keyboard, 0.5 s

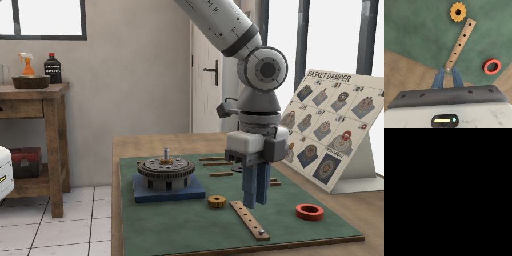R 111 257 632, -1 100 0, 75 1 66, 20. Base. Camera 1155, 0 21 98, 100 0 0

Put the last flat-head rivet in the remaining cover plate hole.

> d7 f16 s11
